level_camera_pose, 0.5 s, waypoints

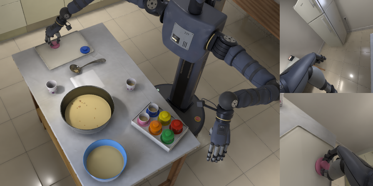R -436 1495 1470, 0 100 -1, -89 0 -46, 23, tips 15 26 125, 24 64 126, 6 65 125, -10 40 65, -22 39 59. L 387 1186 612, 0 100 0, 17 0 99, 96, tips 15 12 123, 21 -106 124, 4 -106 125, -13 -107 122, -28 -104 102. Base. Camera 1522, 6 80 59, 100 -8 0
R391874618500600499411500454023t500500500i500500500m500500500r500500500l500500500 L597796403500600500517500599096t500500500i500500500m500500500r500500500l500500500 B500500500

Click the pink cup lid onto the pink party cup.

R394864615501600500412500453007t501510498i499495499m500496499r500500495l501500496
